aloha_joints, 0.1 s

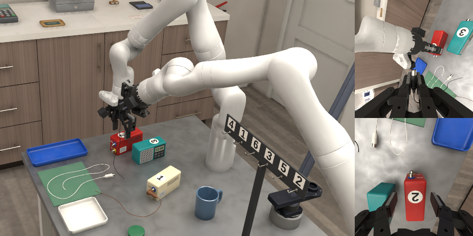R joints -5 29 35 119 -27 39 -105, 378 -517 98, 0 0 -100, 28 -96 0, 69. L joints 61 43 3 69 -40 24 -58, 409 -397 278, 17 -75 -64, -40 54 -74, 11. Camera 877 793 994, -42 -75 -51, -90 43 10
[1.060, 0.748, 0.053, 1.207, -0.694, 0.426, -1.005, 0.13, -0.084, 0.509, 0.620, 2.084, -0.469, 0.684, -1.839, 0.80]

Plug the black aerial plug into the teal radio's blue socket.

[1.060, 0.747, 0.053, 1.207, -0.694, 0.425, -1.005, 0.00, -0.005, 0.432, 0.681, 2.105, -0.410, 0.733, -1.929, 0.80]
